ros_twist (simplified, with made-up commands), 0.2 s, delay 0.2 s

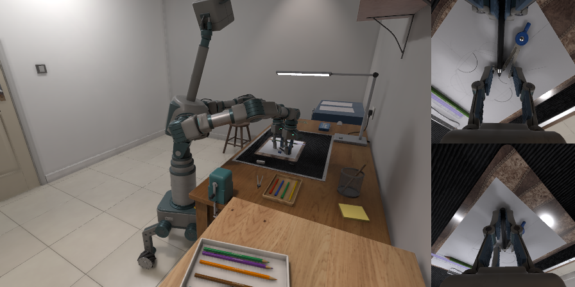R 628 27 776, 0 -1 -100, -91 -40 1, 7. L 584 109 777, 9 -15 -99, -91 -42 -2, 36. Base. Camera 395 -1190 1281, -14 92 -36, 99 15 -1

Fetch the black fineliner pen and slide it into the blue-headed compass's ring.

right_twist: {linear: {x: 0.000, y: 0.000, z: 0.000}, angular: {x: 0.01, y: 0.00, z: -0.02}}
right_gripper: {position: 0.000}
left_twist: {linear: {x: 0.000, y: 0.000, z: 0.000}, angular: {x: 0.00, y: 0.00, z: 0.00}}
left_gripper: {position: 0.026}
cmd_vel: {linear: {x: 0.000, y: 0.000}, angular: {z: 0.00}}
